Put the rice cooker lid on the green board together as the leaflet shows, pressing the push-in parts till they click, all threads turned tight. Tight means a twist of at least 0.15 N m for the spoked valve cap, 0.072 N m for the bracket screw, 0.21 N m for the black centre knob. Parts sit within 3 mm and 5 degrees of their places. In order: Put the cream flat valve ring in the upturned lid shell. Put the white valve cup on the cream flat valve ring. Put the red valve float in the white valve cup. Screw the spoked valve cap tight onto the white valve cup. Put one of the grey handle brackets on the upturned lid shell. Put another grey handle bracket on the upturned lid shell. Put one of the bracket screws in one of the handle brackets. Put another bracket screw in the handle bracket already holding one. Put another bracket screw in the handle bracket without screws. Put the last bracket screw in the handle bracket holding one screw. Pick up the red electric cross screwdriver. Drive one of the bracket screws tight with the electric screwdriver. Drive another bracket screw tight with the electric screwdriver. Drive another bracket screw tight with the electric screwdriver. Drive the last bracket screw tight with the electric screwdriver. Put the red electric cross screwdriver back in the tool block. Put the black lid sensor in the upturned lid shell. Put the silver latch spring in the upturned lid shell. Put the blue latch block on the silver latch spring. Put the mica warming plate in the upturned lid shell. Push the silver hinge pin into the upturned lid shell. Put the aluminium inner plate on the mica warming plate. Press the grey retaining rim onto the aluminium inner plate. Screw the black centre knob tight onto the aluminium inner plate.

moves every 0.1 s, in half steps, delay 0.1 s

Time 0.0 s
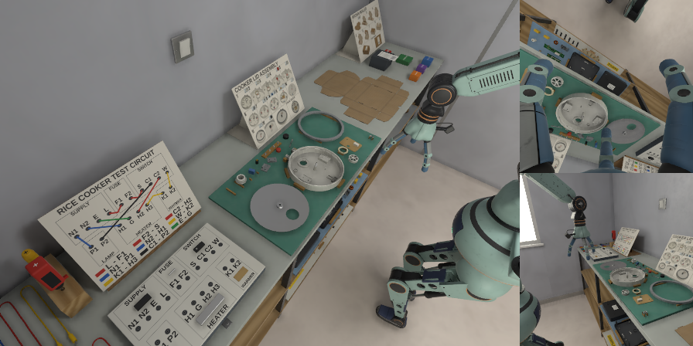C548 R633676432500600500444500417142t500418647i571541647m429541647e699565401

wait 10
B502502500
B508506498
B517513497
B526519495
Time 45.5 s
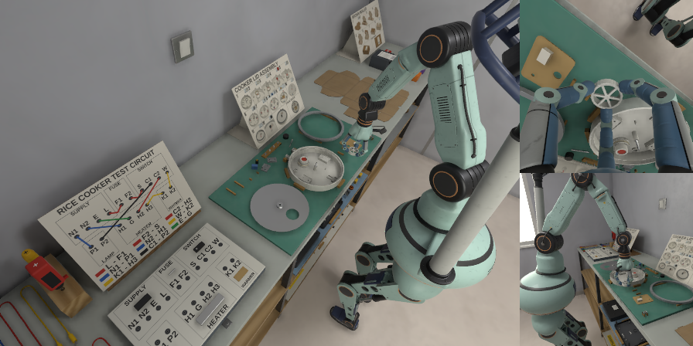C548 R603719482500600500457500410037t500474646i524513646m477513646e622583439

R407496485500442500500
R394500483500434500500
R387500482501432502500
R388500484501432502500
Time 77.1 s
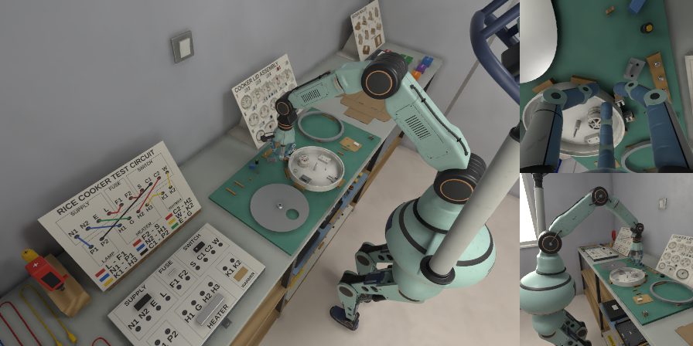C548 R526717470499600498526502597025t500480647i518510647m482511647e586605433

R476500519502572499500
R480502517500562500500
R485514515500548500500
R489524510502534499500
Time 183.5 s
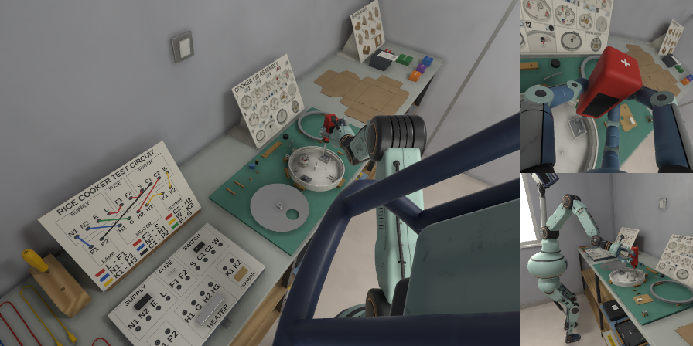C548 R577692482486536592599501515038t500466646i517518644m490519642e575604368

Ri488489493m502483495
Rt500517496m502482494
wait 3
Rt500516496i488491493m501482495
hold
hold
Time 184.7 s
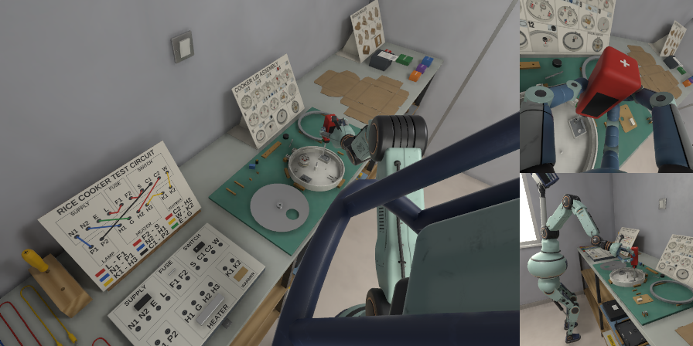C548 R577692483482537591598501519036t500465646i514517643m489518642e577604368

R504504503500486500500
R503504501500484500500i493493496
R503502501500486500500
R501502502500488500500
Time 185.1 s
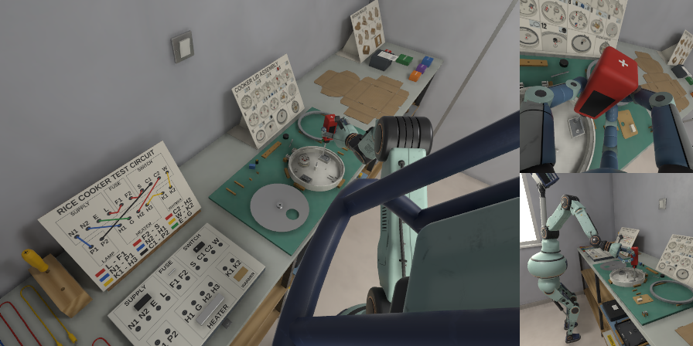C548 R577691483471537588595501531035t500463647i513516642m488515641e581605369

R501498502500492500500t500520495i494493497m503485495
R501492502500494500500
R500486500
R500480500t500519494i497493497m504486495
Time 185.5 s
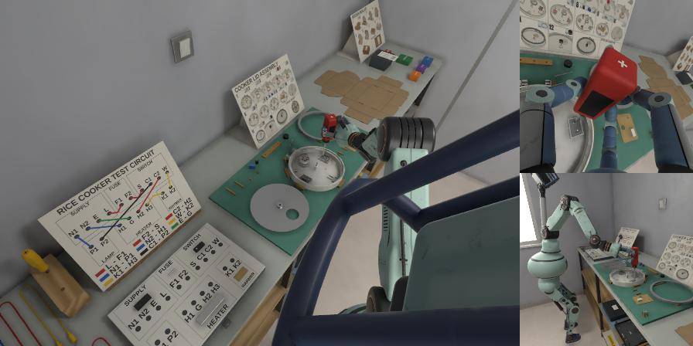C548 R577690483468537587594500534035t500463648i511516642m487515642e582605369

Ri501491499m502492499
Rt500517494i504492500m501494499
Rt500517495
Rt500516495m500493499
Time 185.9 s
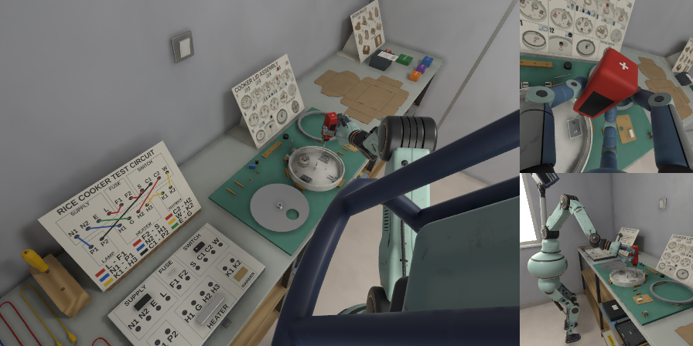C548 R577689483468537587594500534036t500464647i513517642m486516642e582604368

R499496498m500492499
R501492497498502501500i501491499m501492499
R504490495498506501500
R511494490498512501500
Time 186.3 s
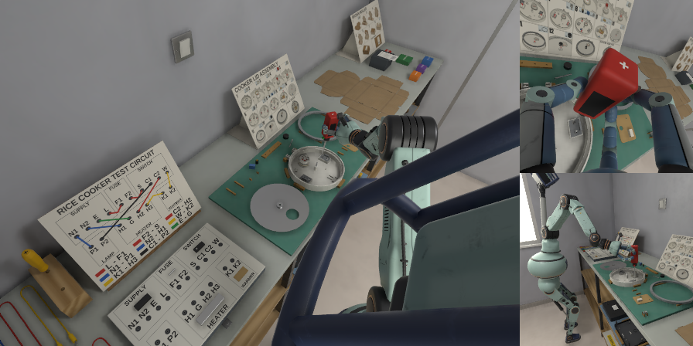C548 R578688483471538588595501531036t500464647i513517642m486516642e581603367

R513498486498516501500
R515498485499518503500
R517500485501518502500
R512498489500514500500
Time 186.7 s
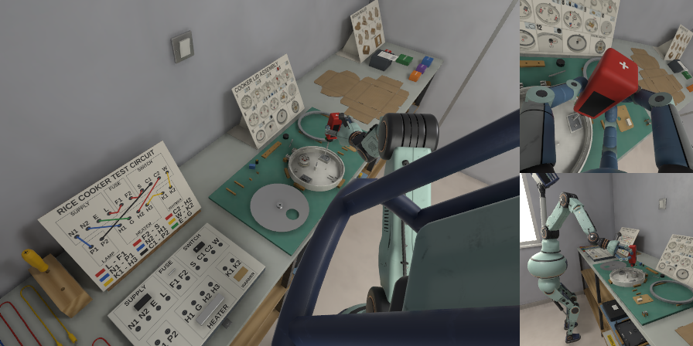C548 R582688480482538591598502519036t500464647i513517642m486516642e579600365

R506498495500510500500
R503500496
hold
hold
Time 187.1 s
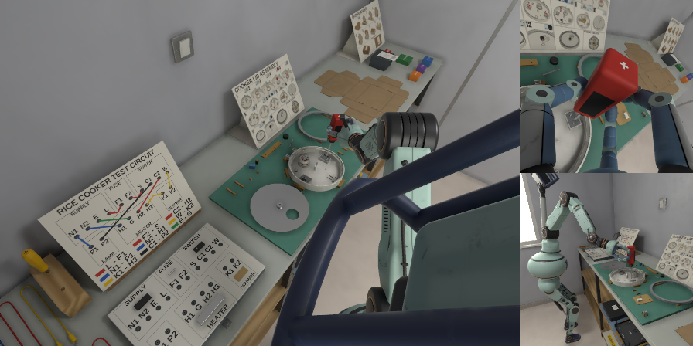C548 R582688479485538591599502516036t500464647i513517642m486516642e579599365

hold
R504502500
R508508498
R506510499
R502508499
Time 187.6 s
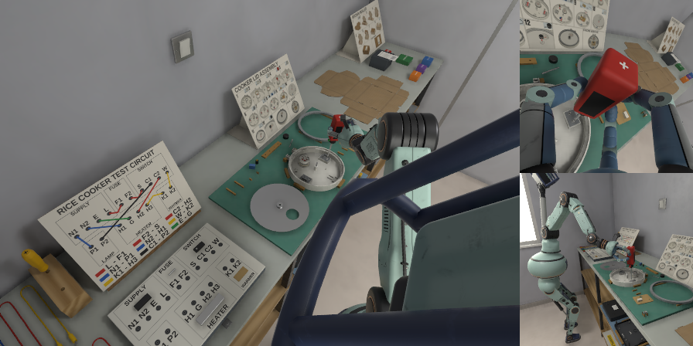C548 R583689479485538591599502516036t500464647i513517642m486516642e579600365

R500508500
R500508500
R502510499i500492499m502492498
R502514499
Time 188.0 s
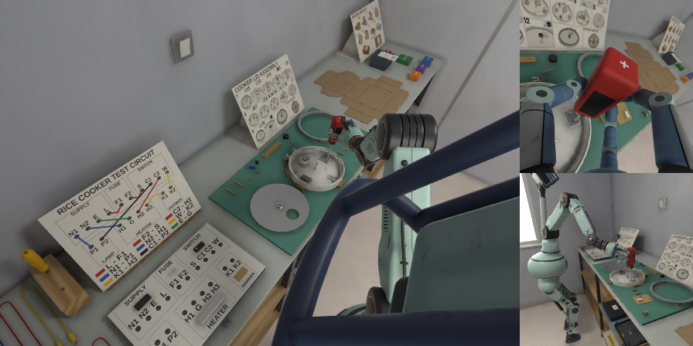C548 R583690479484537591599502516036t500464647i513517643m487516642e579601366

R500514500t500515496m500493499
hold
hold
Ri498493498
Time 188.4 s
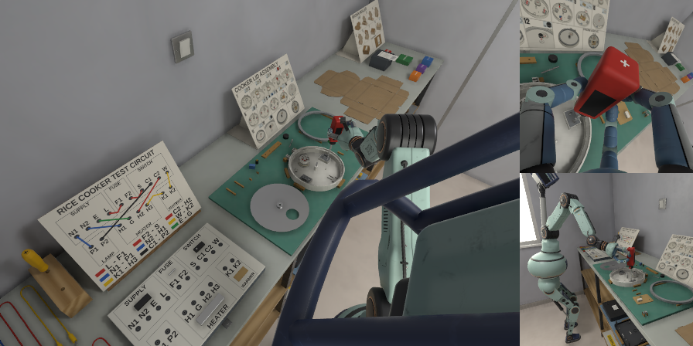C548 R583691479484537592599503516036t500464647i514517643m488517642e579602367

hold
hold
hold
hold
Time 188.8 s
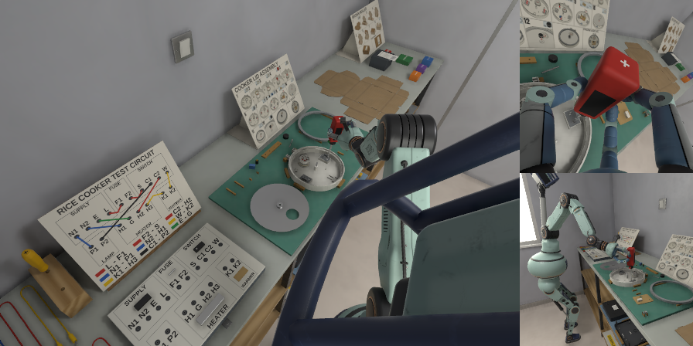C548 R583691479484537592599503516036t500464647i514517643m488517642e580602367

R502512499
hold
hold
Ri497493498m500492499
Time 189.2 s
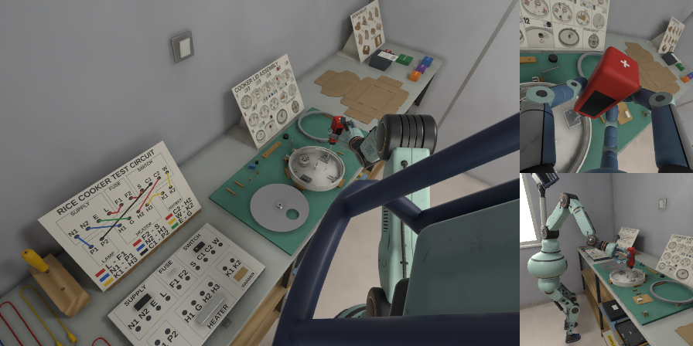C548 R584691479484537592599503516036t500464647i514517643m488517642e580602367

hold
hold
hold
hold
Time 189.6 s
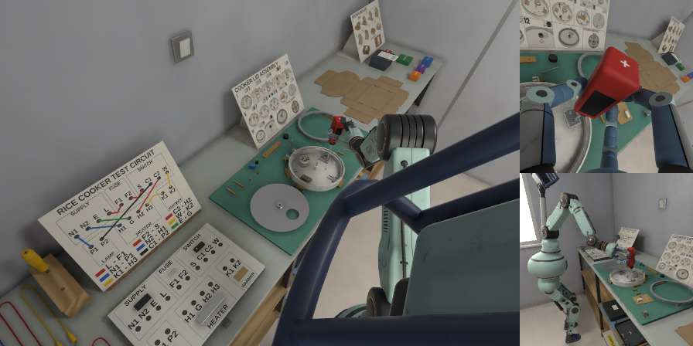C548 R584691479484537592599503516036t500464647i513517643m488516642e580602367

hold
R500512500
hold
hold
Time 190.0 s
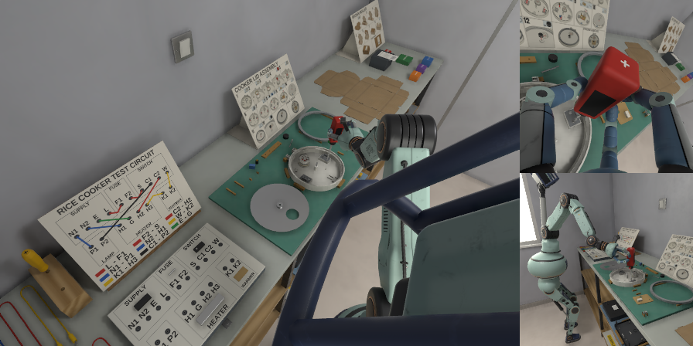C548 R584691479484537592599503516036t500464647i513517643m488516642e580602367

hold
hold
hold
hold
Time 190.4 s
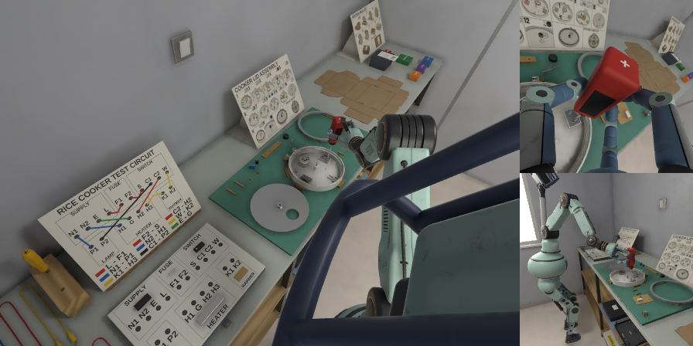C548 R584691479484537592599503516036t500464647i513517643m488516642e580602367

hold
Ri496493497
hold
hold
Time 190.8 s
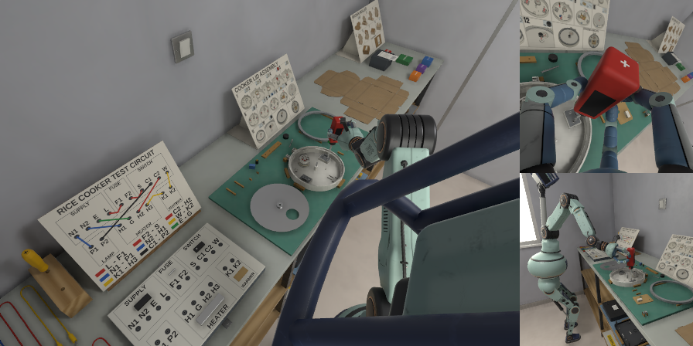C548 R584691479484537592599503516036t500464647i513517642m488516642e580602367

hold
hold
hold
R500510500
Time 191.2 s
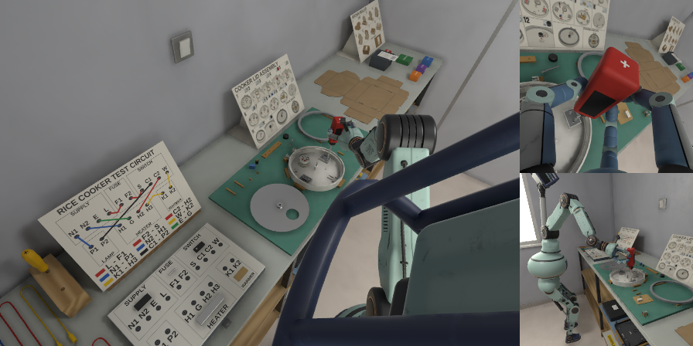C548 R584691479484537592599503516036t500464647i513517642m488516642e580602367

hold
hold
Rm500491498
R500510500
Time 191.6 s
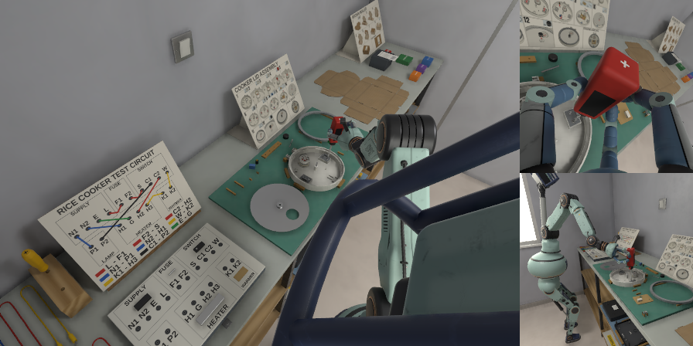C548 R584691479484537592599503516036t500464647i513517642m488516642e580602367

hold
Rt501516496i495493497m501491498
hold
hold
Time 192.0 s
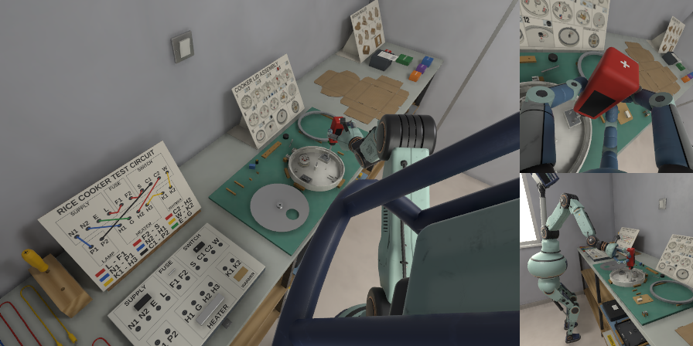C548 R584691479484537592599503516036t500464647i513517642m487516641e580602367

R499512498
hold
hold
hold
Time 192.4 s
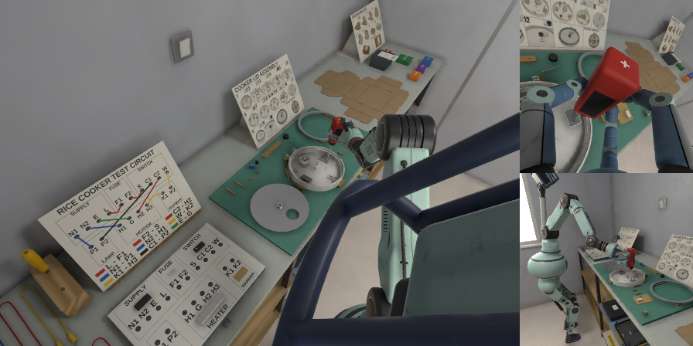C548 R583692479484537592599503516036t500464647i513517642m488517641e580602367

hold
Rt501514496i496493497m500490499
hold
hold
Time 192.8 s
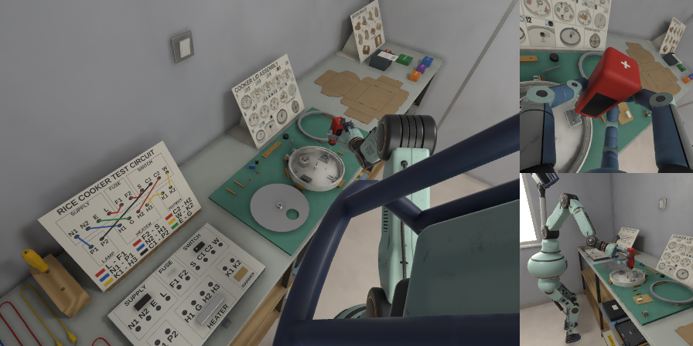C548 R583692479483537591599503517037t500465646i514518643m488519643e580602367

Ri493492495m501487497
Rt501514497i491491494m501485496
Rt501515497i489491493m502484495
Rt501515497
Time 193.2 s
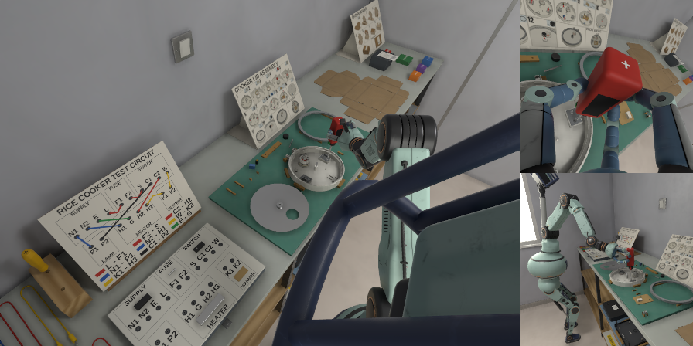C548 R583692479482537591598503518037t500465646i514518643m489519643e580602367

Rt501515497i489491493
R504510503t501515497
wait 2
R504506503497502499500
R504504503497500499500
R505502504497494499500
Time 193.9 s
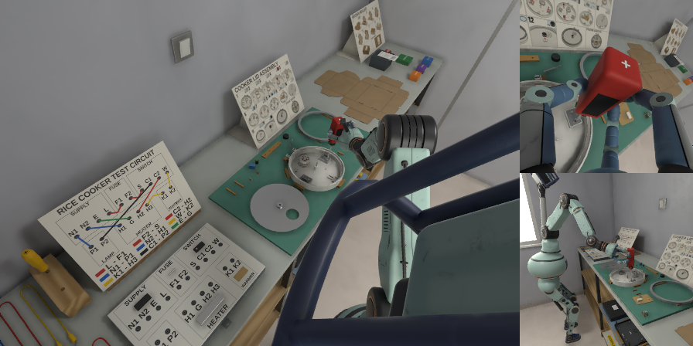C548 R583692479481538591598503520037t500465646i513518642m489519643e581602367

R505500504499490498500i492493495m502484495
R504502503500488500500
R502502504500486500500t501516496i494494496m502486495
R502500504500486500500
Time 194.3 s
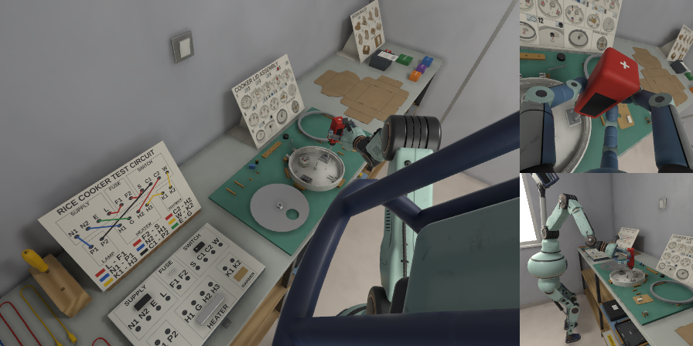C548 R583691479472538588596502529036t500464647i511517641m488517642e584604368

R502500504500488500500t501515496i497495498m501488497
R501496502500492500500t500518494i502490500m501491499
R501490502500496500500t500519494m502491499
R500484500i501490499m503491498
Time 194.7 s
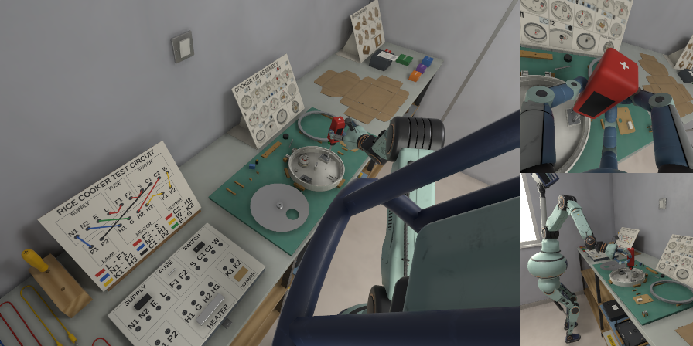C548 R584691480465538586593502537036t500464647i512517642m486516642e586605368

R500482500i500490498
R500488500t500518495i500491499m502491498
Rm501491498
Rt500517495i501492499
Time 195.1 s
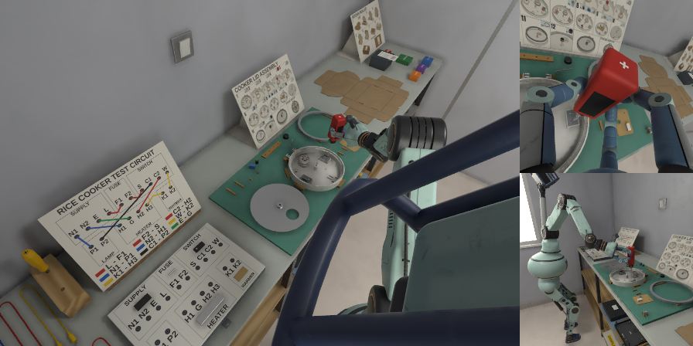C548 R584688480465538586593502537036t500464647i512517642m486516642e586603367

Rm501492499
R499496498t500516495i502493499m500492499
R499486498
R499472498
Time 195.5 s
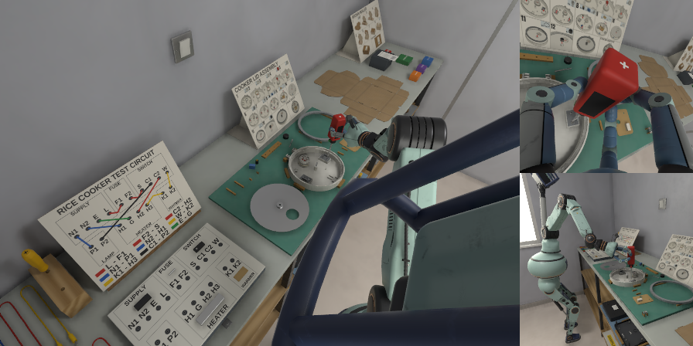C548 R583687480465538586593502537036t500464647i512517642m486516643e586603367

R495450494
R485436483500498500500t500517495i501492499m501492498
R460452462500496500500i500492499
R437476443500496500500
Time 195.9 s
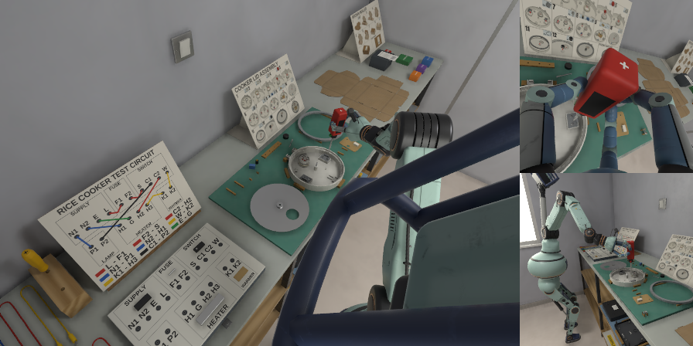C548 R579677476464538585592502538036t500464647i512517642m486516642e583594360

R424490431500496500500
R423496430500496500500
R423498430500494500500
R422498428500494500500
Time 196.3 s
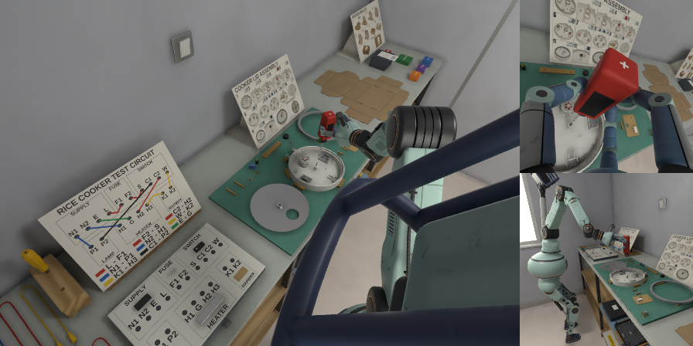C548 R565675462462538584591502540036t500464647i512517642m486516642e574586352

R422498428500494500500
R423498430500494500500
R423498430t500516495i500493499m501492499
R424498431500496500500
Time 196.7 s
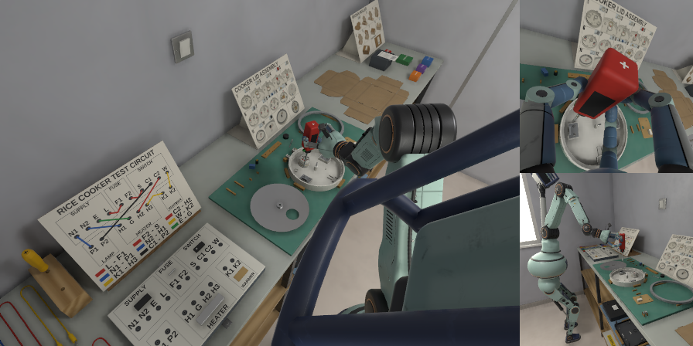C548 R548675446459538583590501544036t500464647i512517642m486516642e566580343

R424498431500494500500
R423498430500494500500
R425498429500494500500
R426498430500494500500
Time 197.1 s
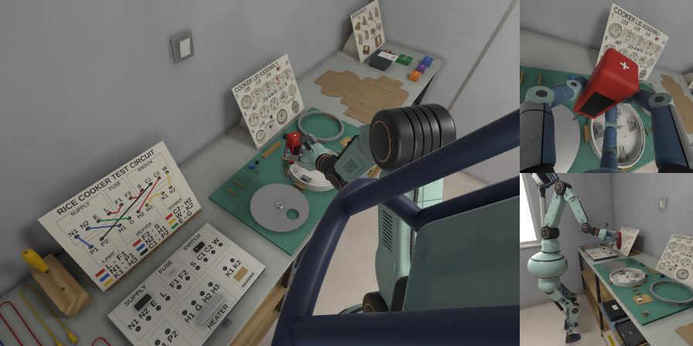C548 R529675429456538582588500547036t500464647i511517642m486517643e559575334

R424498431500494500500
R421498430500494500500
R421498430500494500500
R422498432500492500500
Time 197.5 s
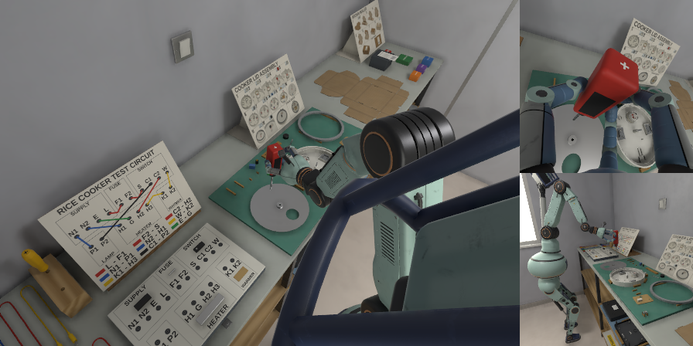C548 R512674413454538580586500550036t500464647i511517642m486517643e554573326

R420498433500492500500
R421498435500492500500i500494498
R420500433498492501500
R420500433498492501500
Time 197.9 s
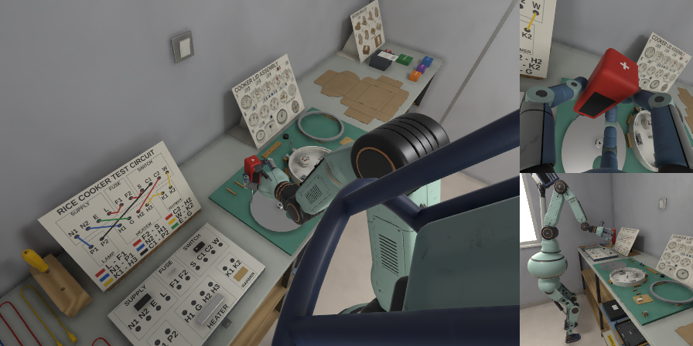C548 R494674398450538577584500555036t500464647i511517641m486517643e549572319

R420498433500492500500t500517495i499493499m503492498
R421498435500490500500
R420498433499490503500i498493499m504491497
R419498431499492503500
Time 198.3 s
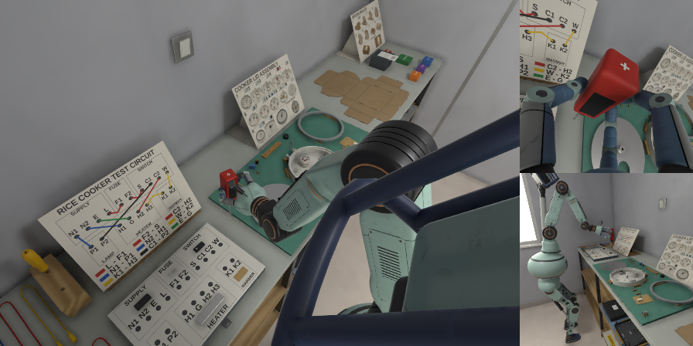C548 R479674385446538575581499559036t500464647i511517641m486517643e543572315

R420500433500492500500
R420500433500492500500t500516495i500493499m503492498
R420498433500492500500
R420498433500490500500t500515495i501494499m502493498
